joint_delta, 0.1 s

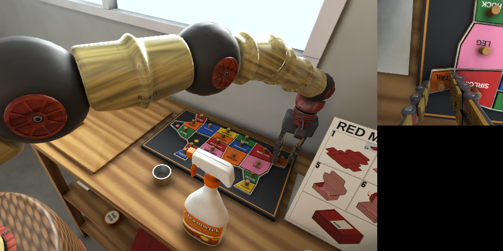R joints 13 68 11 36 0 65 -36, 846 -189 909, 0 0 -100, -38 92 0, 34. Torso joints 311. Base. Camera 216 -310 1450, 57 54 -63, 72 -69 6

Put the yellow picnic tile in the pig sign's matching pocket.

R497475507518500500503500 B500500500
